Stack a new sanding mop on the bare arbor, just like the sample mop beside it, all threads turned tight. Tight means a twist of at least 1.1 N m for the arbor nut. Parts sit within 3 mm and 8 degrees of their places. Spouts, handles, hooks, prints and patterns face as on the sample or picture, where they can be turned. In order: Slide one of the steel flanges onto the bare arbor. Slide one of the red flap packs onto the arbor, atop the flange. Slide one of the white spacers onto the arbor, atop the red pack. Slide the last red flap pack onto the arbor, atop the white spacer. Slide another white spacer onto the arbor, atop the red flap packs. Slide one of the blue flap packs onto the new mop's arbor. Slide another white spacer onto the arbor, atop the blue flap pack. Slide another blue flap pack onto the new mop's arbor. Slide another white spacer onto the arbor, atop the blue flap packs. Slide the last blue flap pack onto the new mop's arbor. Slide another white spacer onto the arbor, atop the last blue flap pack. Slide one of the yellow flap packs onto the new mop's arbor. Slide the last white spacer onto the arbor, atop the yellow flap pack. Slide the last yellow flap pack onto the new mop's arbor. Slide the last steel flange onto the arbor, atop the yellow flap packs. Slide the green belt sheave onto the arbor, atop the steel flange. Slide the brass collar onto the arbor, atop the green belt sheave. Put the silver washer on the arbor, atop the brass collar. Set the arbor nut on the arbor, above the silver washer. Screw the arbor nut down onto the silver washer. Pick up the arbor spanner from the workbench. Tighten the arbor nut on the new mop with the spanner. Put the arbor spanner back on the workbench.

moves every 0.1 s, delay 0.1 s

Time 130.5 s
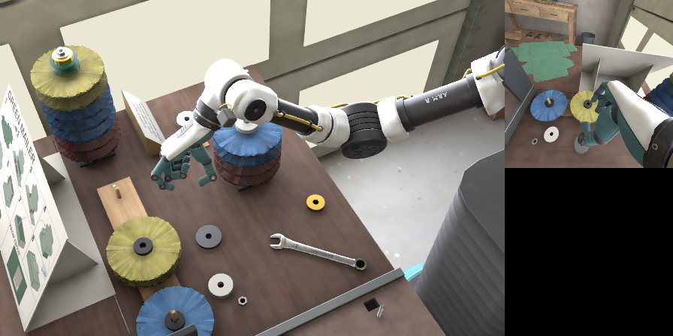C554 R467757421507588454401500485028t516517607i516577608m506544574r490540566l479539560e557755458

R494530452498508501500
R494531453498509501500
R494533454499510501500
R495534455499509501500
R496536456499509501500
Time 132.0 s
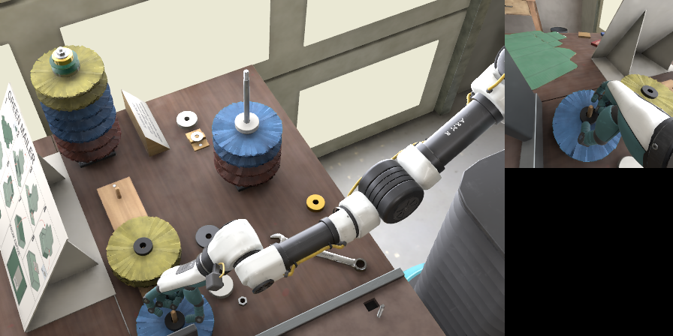C554 R461799378488587452402498521028t516517607i516577608m506544574r490540566l479539560e567754425

hold
R501502500
R501506500
R501508501
R501507500
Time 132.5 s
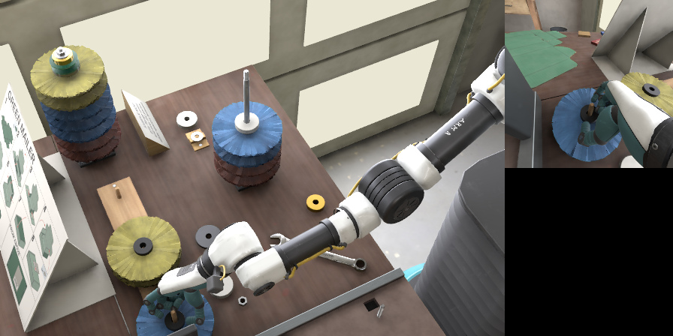C554 R461801378488587452402498521028t516517607i516577608m506544574r490540566l479539560e566753425

R501504500
hold
R502500500500500499500
Rt500505500i500495500
hold
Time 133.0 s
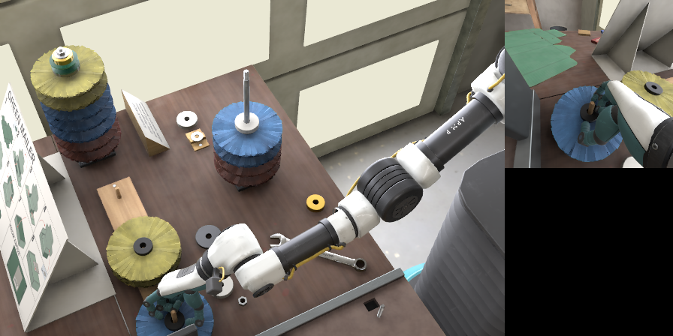C554 R460803378488587452402498521027t516518607i516576607m506544574r490540566l479539560e565752424

hold
Rt500503500i501495500
Ri500500501
Ri500501500
Rt499502499i500495498m500500499r500500499l500500499
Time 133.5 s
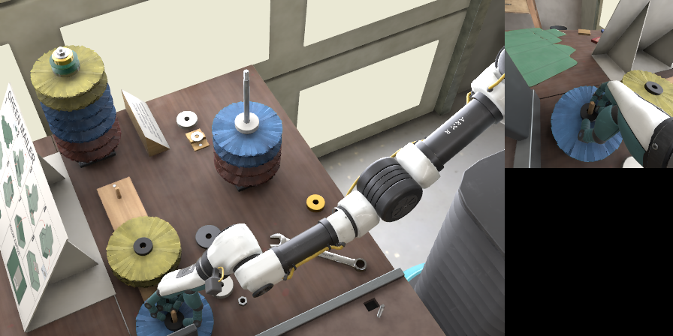C554 R460803378488587452402499521021t517522606i517572608m506544574r490540566l479539560e565752424

Rt500507498i502489496m500500497r500500497l501500497
Rt500512496i503485494
Ri502487495m500500497r500500497
Rt500514496i502485495m500500497r500500497l501500497
Rm500500497
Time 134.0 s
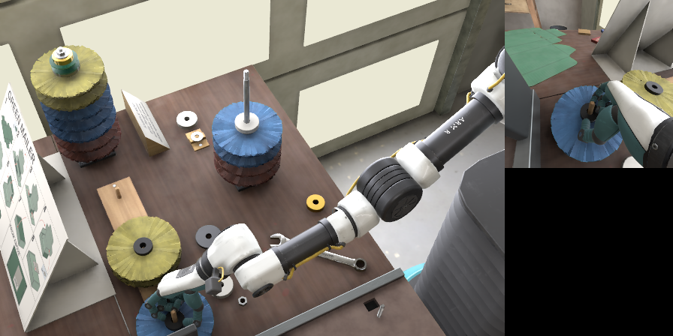C554 R460803379488587452402499521020t518522606i517570607m506544570r490540563l479539557e565752424

Rm500500497r500500497
Rm500500497r500500497l500500498
R502496500
R502491500m500500497r500501497l500501498
R502481500t500513495i502487494m500500497
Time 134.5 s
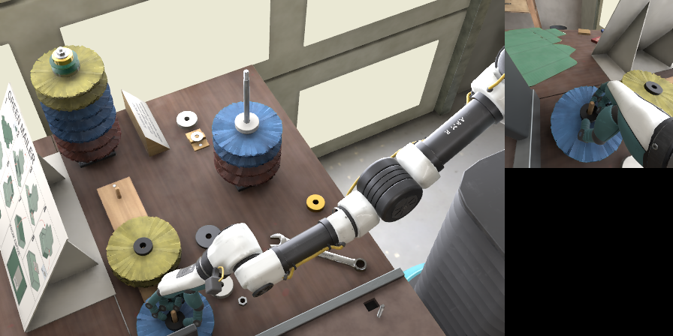C554 R460802379489587452402499521020t518522607i517570608m506544566r490540559l479539553e566752425

R502470500t499508497i501492497r500501498l500501498
R502463500t499506497i501493497m500501498l500501499
R501459499r499501499
R501458502500498500500l500501499
R501456506500494501500
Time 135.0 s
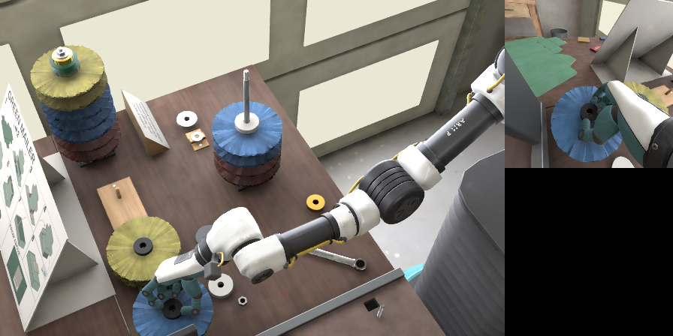C554 R461787379488587452402499521021t517522607i517570608m506545563r490541557l479541551e566753424

R503456516500491500500r500501499l500501499
R507455526500488500500
R509454535500487500500t499507498r500501499
R512457539500486500500t500508497i502491496
R513458542500487500500t500510497i502489496
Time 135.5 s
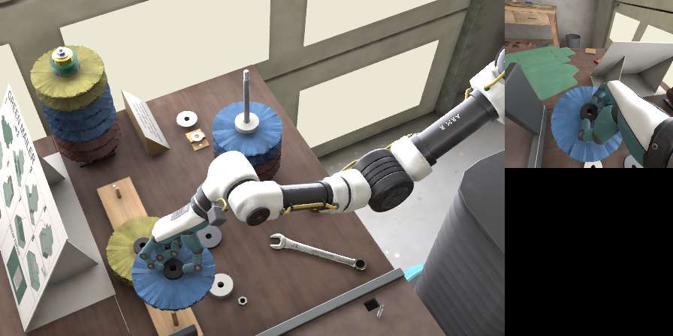C554 R464763393498587450400498500021t517522607i517570608m506545563r490543556l478542550e562754434

R514461543500488500500t500511496i502488495
R514461543500488499500t500513495i502487494
R515463544500489499500t500514495i502485494
R515463544500489500500
R516463545500489500500
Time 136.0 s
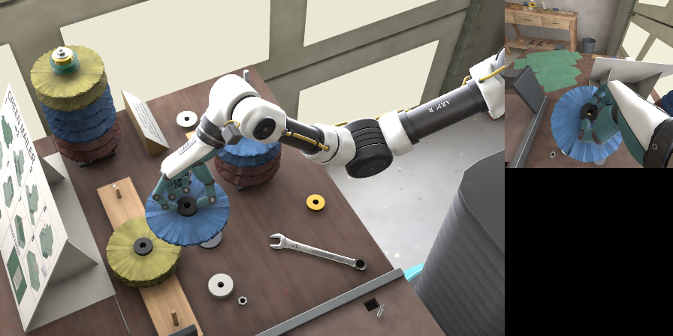C554 R471744415508587451402498480021t517522607i517570608m506545563r490543556l478542550e555751454

R516463545500489499500
R517465545500490499500
R518466545499490499500
R518466546499490500500
R519467546500491500500
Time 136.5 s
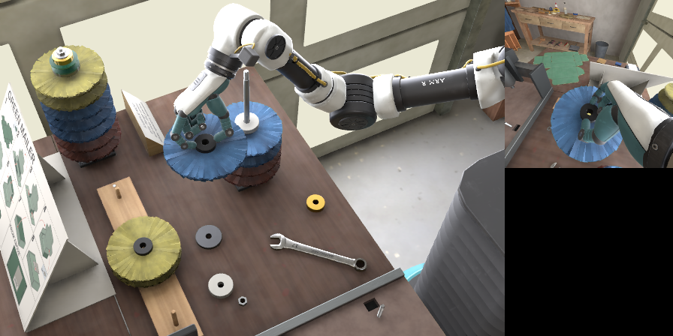C554 R479729436517587453407498464021t517522607i517570608m506545563r490543556l478542550e552744473

R520469546500491500500
R521471547500491500500t500513495i502487494
R522475548500491499500t501514494i503486493
R523480548500491499500t500512495i502487494
R524486549500491500500t500508497i502491497
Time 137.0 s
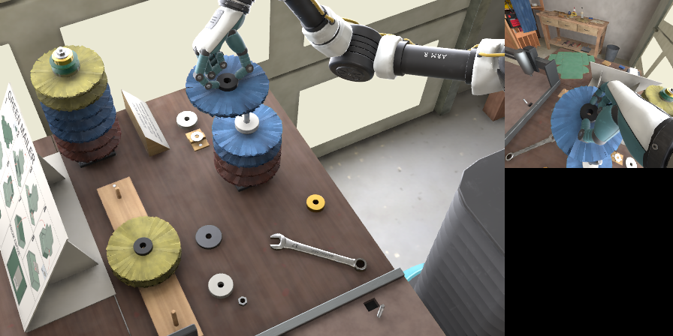C554 R489715461524587456414498449021t518522607i517570608m506545563r490543556l478542550e554732496

R521498541500491500500t499506497i501493497m500500499
R515512528500492500500t499507497r500501500
R508516513500494500500t499506497
R503509504t499506498
hold
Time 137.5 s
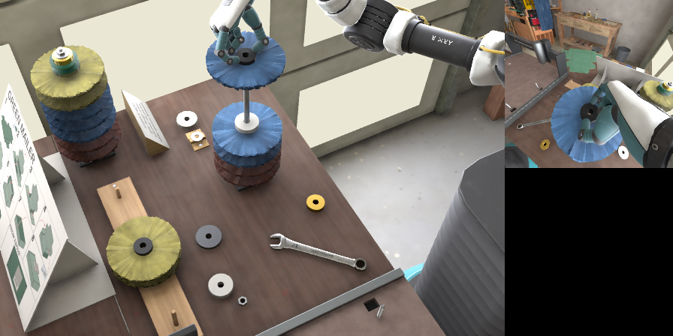C554 R497718477529587460421498438021t517522607i517570608m506545562r490543556l478542550e563727513

R502498499m500500501
hold
hold
R502502498
R503506497499501500500
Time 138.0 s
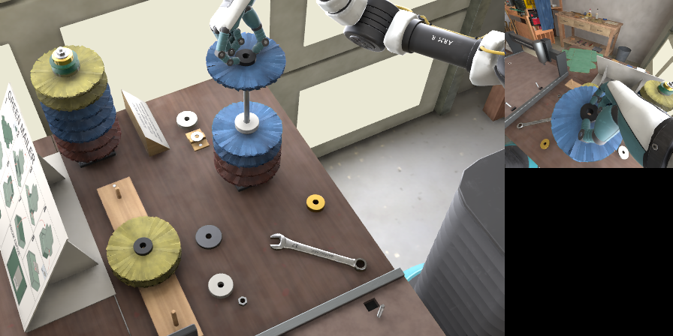C554 R497719477529587460421498438021t517522607i517570608m506545563r490543556l478542550e564727514

R503508498
R502509500
R502511499
R502514499
R502516499
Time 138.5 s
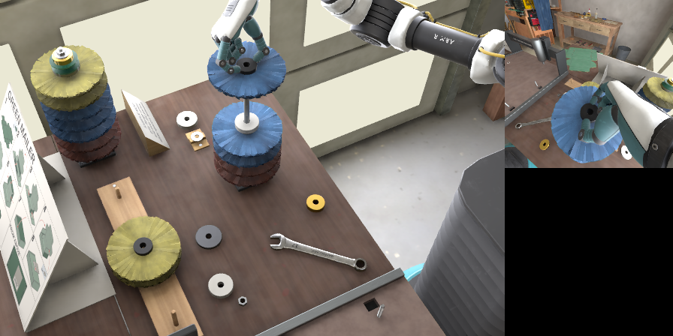C554 R497724476529586459421498439021t517522607i517570608m506545563r490543556l478542550e567728518

R501519500
R501525500
R501531499
R502539499
R502545499
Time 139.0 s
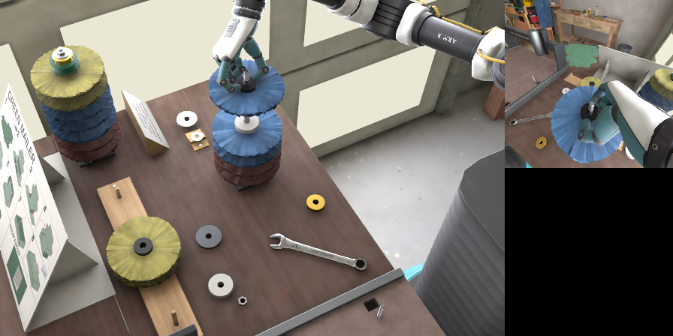C554 R497738476529586459421498439021t517522607i517570608m506545563r490543556l478542550e573729523

R502544500
R502538499
R502528499t500508497i501491497
R502518499t500505498i501495498
R501508500t500502499i500498499
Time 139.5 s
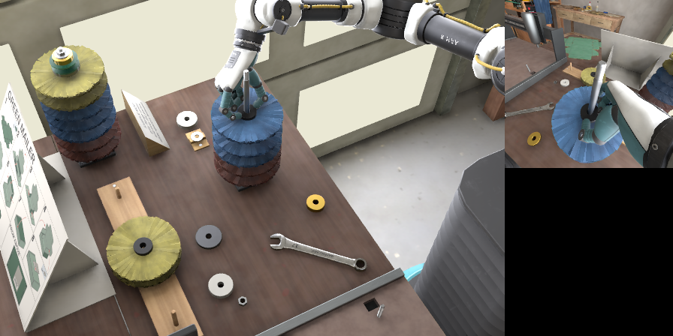C554 R497758476529586459421498439021t517522607i517570608m506545563r490543556l478542550e579731527

Rt500499500i500501500
Rt500496500i500503500
R502498499t498494500i499505500
Rt499494500i499507499m500499505r500498503l501498502
Rt499497500i500505499m500498507r500499503l501498505
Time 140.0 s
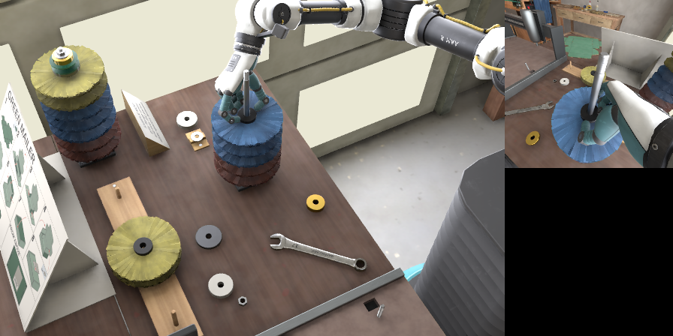C554 R497760476529586459421498439028t516517607i516576608m506545564r490543556l478541551e579732527

Ri500502500m500499509r500498507
Rr500499503l500499506
Rm500501504r500500502
Rm500500502r500500502l500500504
hold
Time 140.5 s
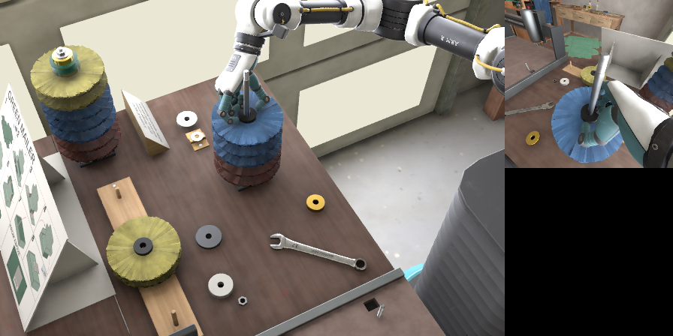C554 R497760476529586459421498439030t516516607i516578608m506544574r490541563l478539559e579732527

Rm500500501r500500502
Rr500500502
R498494504t501500500
R492488511
R486481516500501500500t499496504i499504505r500499501
R482479516501503500500
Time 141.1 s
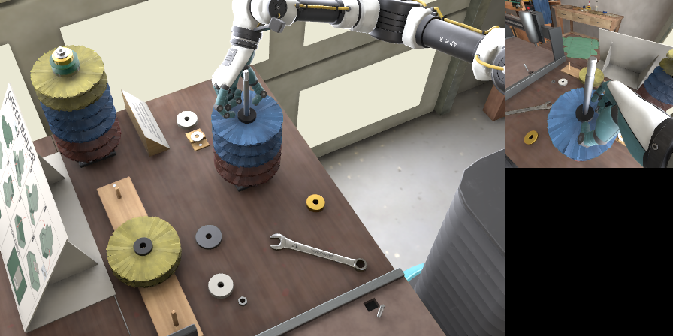C554 R494756480529586459420498440031t516515608i516578609m506544574r490541565l478539560e576734523

R477478508501505500500t499497504r500499501
R470479494501508501500
R469481476502510501500
R474484460503511500500
R482489449504510499500
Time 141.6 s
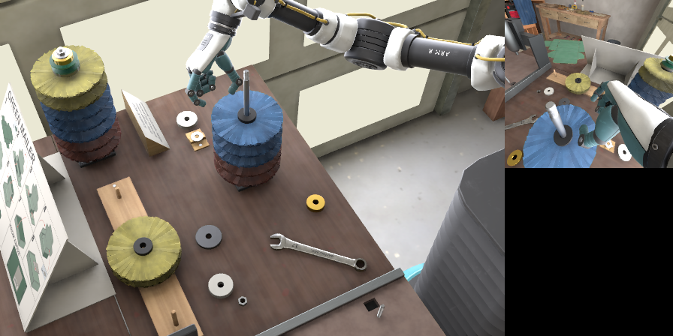C554 R480747477524587457414499450035t515512612i515582613m506544574r490540566l478539560e564738509

R489492444504510499500
R495496443504510499500
R499501444504510500500
R502507444503509500500
R503513445502509500500
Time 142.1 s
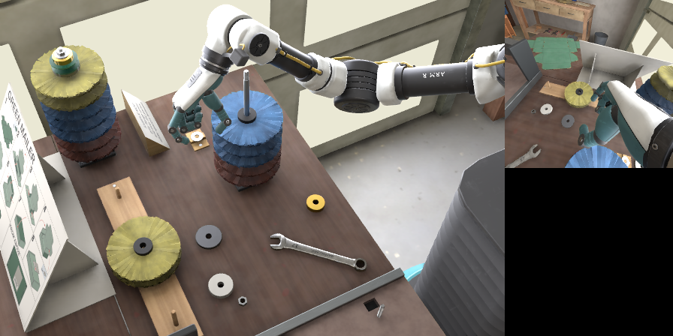C554 R475747445517590459406503467035t515512612i515582613m506544574r490540566l478539560e556749481

R504521450501508500500
R506529454500508500500
R507535458498508501500
R508539462497507502500
R509542466497507502500
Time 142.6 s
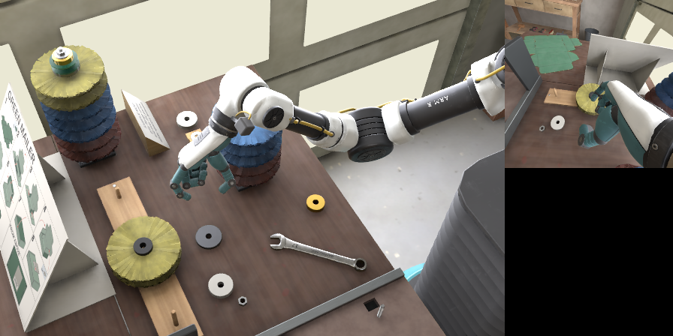C554 R477763422511589456402502481035t515512612i515582613m506544574r490540566l478539560e563763462

R509544467497507502500
R509545468497507501500
R510546470497507501500
R510547473498508501500
R509548476499508501500
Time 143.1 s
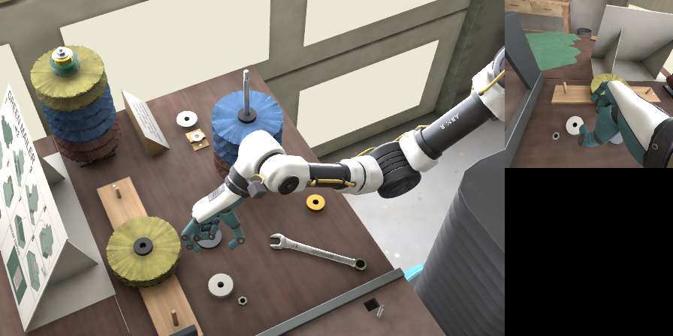C554 R481787406503587451400500494035t515512612i515582613m506544574r490540566l478539560e577776450

R508545481499508502500
R506537488499507502500
R503524494500505501500
R501510498
R501501500
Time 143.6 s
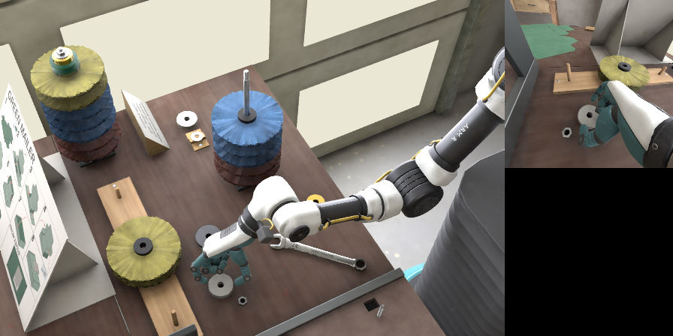C554 R483804400497587450400498504035t515512612i515582613m506544574r490540566l478539560e585780444

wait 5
R500498500
hold
hold
hold
R501503500
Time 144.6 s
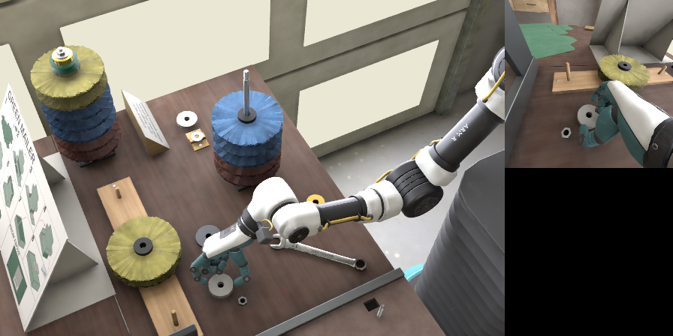C554 R483804400497587450400498504035t515512612i515582613m506544574r490540566l478539560e585780444

R501508501
R501512501
R501511500
R501506499
Rt500499500
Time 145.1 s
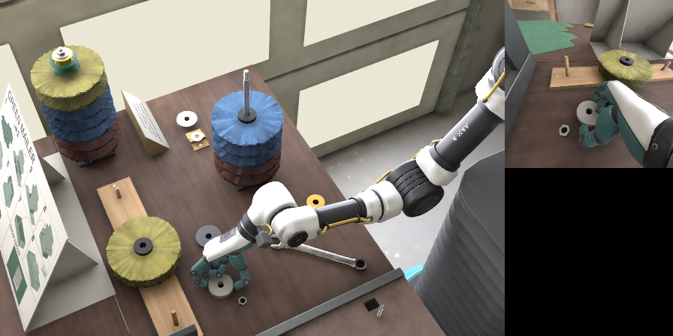C554 R483809401496586450400498504035t516512611i515582613m506544574r490540566l478539560e586780445

hold
Rt500505495i501495495
hold
hold
Rt500500501i500499500
Rt500504501i501494499m500500498r500500498l501500498
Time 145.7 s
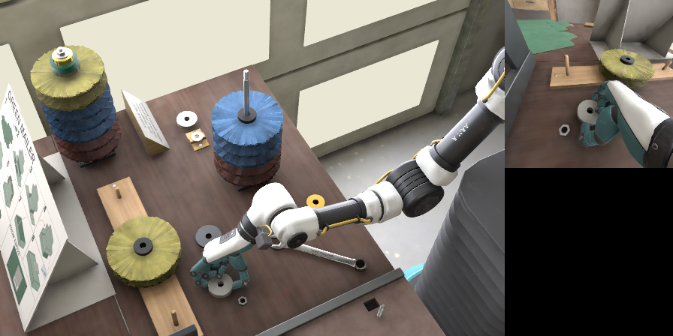C554 R483810401497587450400498504030t516516607i516579608m506544574r490540566l478539560e586780445

Rt500509500i501489497m500500497r500500497
Rt501511499i502488497m500500497l501500497
Rt501511498m500500497r500500497
Rt501512496i502489496m500500497r500500497l500500498
Rm500500497r500500497l500500498
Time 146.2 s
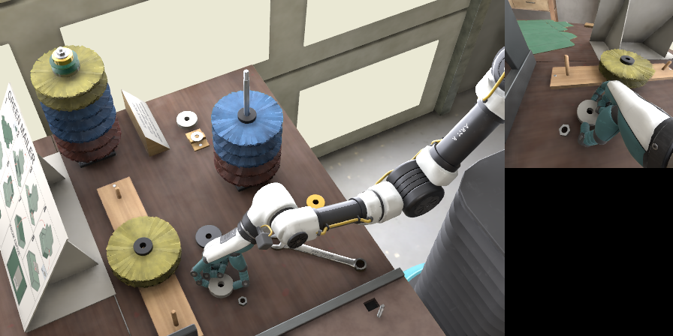C554 R483810401497587450400498504029t516516609i516577608m506544571r490540563l479539557e586781445

Rm500500497r500500497l500500498
hold
R501495500m500500497r500501497l500501498
R501489500
R500480500500498501500m500500497l500501498
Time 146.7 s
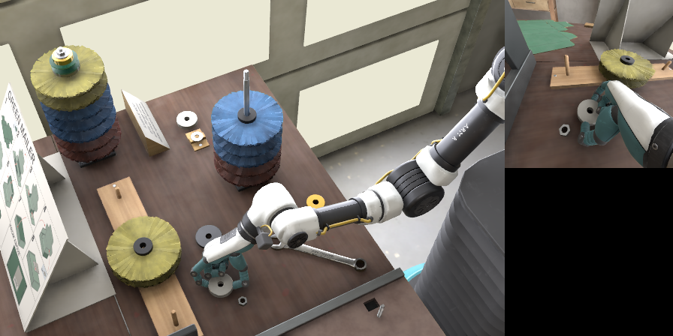C554 R483809401497587450400498504028t516517607i516577608m506544566r490540559l479540554e586780445

R499472501500495501500
R497462505500490500500m500501498r499501499l500501498
R494452510500485500500
R492446515500483500500
R491445519500483500500r500501499
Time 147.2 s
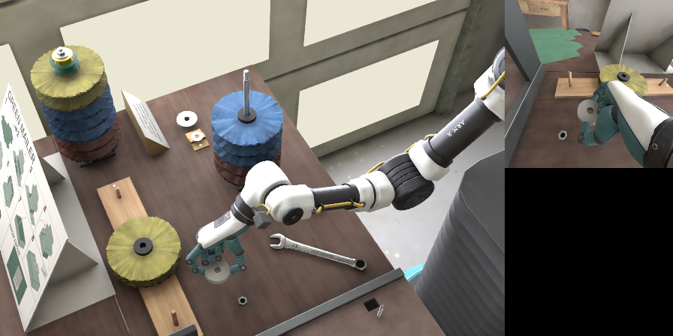C554 R481794403503587450400498491029t516517607i516577608m506545563r490541557l478541551e579777448

R492445521500484500500
R493447523500485500500
R495448526500487500500
R498449528500488500500
R501450530500489499500
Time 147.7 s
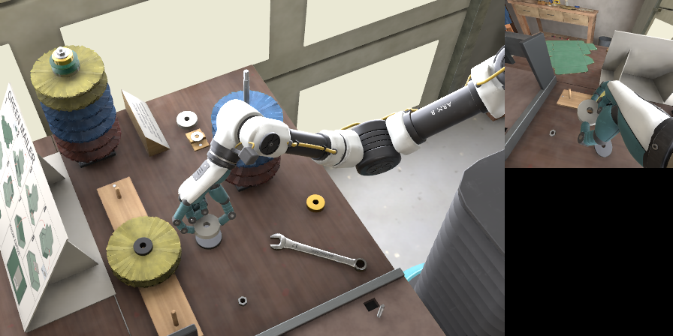C554 R477767414516587453407498464029t516517607i516577608m506545563r490542556l478542551e562763461

R504452532500490499500
R507454535500491500500
R510457537500493500500
R513459539500494500500
R515461539500495500500
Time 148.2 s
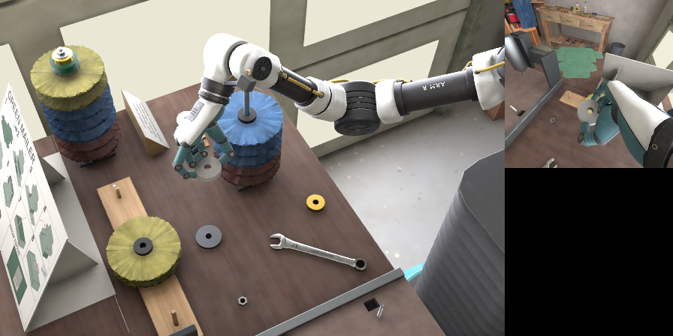C554 R480742434525587457415498448029t516517607i516577608m506545563r490542556l478542551e553746479

R517463540500496500500
R519465542500496500500
R521468544500497500500
R522470545499498500500
R522474545499498500500
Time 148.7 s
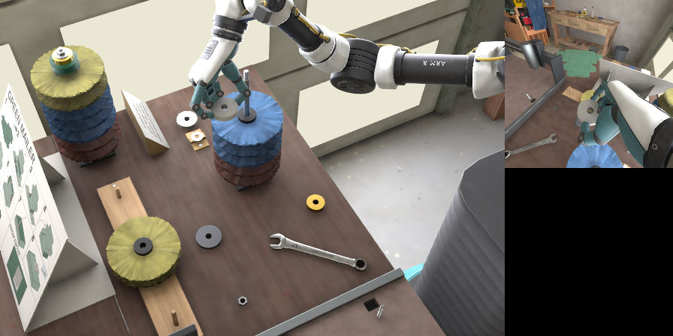C554 R489724456527587458418498443029t516517607i516577608m506545563r490542556l478542551e557735500

R521481547500498499500
R517493541500497499500
R512508529500497500500
R507514515
hold
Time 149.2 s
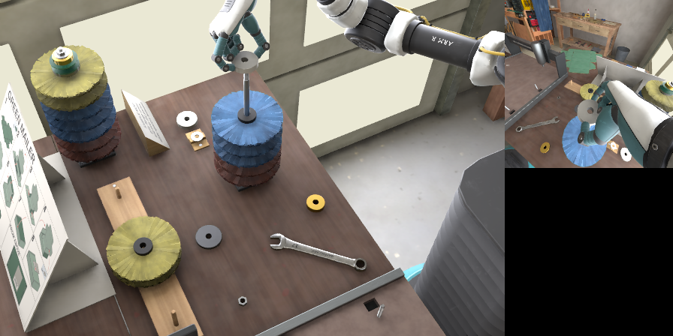C554 R497720475529586459420498439029t516517607i516577608m506545563r490542556l478542551e565728515

hold
R501498498
hold
R502499500
R502502499
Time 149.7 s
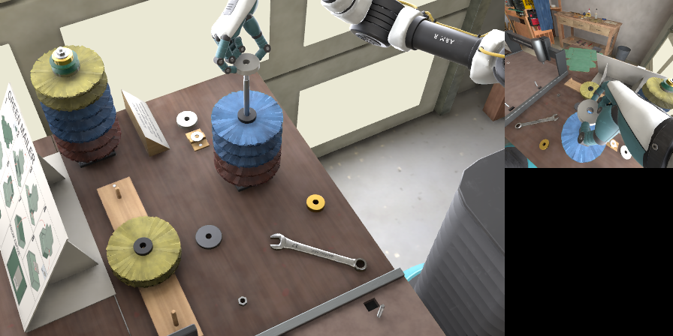C554 R497723477529586459421498439029t516517607i516577608m506545563r490542556l478542551e567728518

R501505498501499500500
R501507498
R501508498
R502510499
R502512500
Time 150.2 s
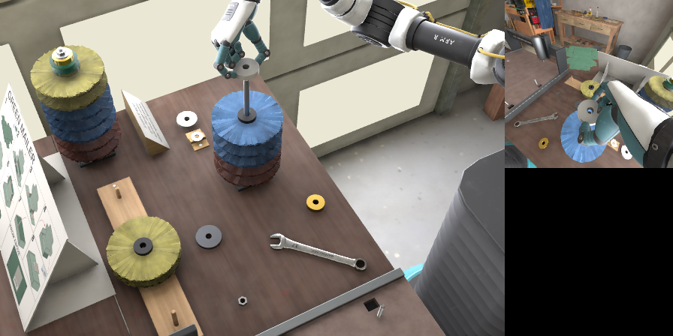C554 R497727476530587460421498438029t516517607i516577608m506545563r490542556l478542551e569729519

R502514500
R501517500
R501520499
R501524499
R502531499
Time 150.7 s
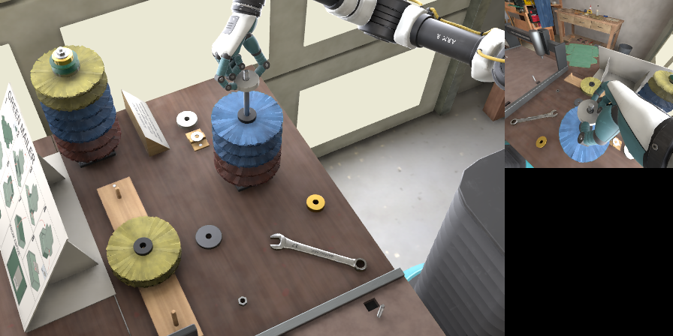C554 R497736476530587460421498438029t516517607i516577608m506545563r490542556l478542551e572730522

R502538500
R502538500
R501531500
R501522499
R502515499t501509498i501491498r500501500
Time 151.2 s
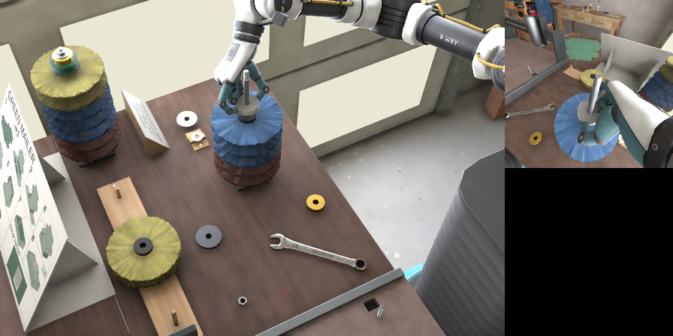C554 R497755476530587460421498438029t516517607i516577608m506545563r490542556l478542551e578732526

R502507500t500503499i500497499
Rt500499500i500501500r500499500
Rt499497502i500503502r500499500
Rt498495504i499504506
Rt498494506i499505507m500498504r500499504l500499504
